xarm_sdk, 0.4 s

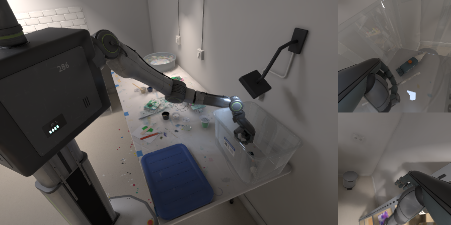R 449 -407 684, 0 0 -100, 100 0 0, 114, tips 18 -13 147, 25 124 148, 5 125 149, -15 125 145, -33 123 122. L 640 566 72, -20 -19 -96, -97 -12 23, 0, tips 21 -46 128, 23 -63 129, 8 -53 77, -12 -51 68, -26 -49 62. Camera 624 -282 903, -36 71 -60, 91 41 -7
right.set_servo_cartesian([449.3, -407.0, 684.1, -179.8, 0.0, 90.0])
right.set_gripper_position(850)
right.move_thumb(17.7, -12.7, 147.0)
right.move_index(25.1, 124.1, 148.4)
right.move_middle(4.7, 124.6, 149.1)
right.move_ring(-14.9, 125.1, 144.7)
right.move_little(-33.2, 123.0, 122.4)
left.set_servo_cartesian([640.1, 566.0, 72.3, 166.8, -9.1, -81.0])
left.set_gripper_position(0)
left.move_thumb(20.7, -45.7, 127.7)
left.move_index(22.8, -63.3, 129.4)
left.move_middle(7.5, -52.7, 77.1)
left.move_ring(-12.2, -50.6, 68.4)
left.move_little(-26.0, -49.2, 61.9)

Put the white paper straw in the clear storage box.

right.set_servo_cartesian([448.8, -407.0, 684.1, -179.9, 0.0, 90.0])
right.move_little(-33.4, 123.0, 122.4)
left.set_servo_cartesian([635.9, 573.7, 19.3, 159.5, -3.8, -80.1])
left.move_thumb(20.9, -48.7, 126.4)
left.move_index(23.3, -60.5, 127.9)
left.move_middle(7.5, -52.7, 77.0)
left.move_ring(-12.5, -50.9, 68.3)
left.move_little(-25.2, -48.4, 62.6)
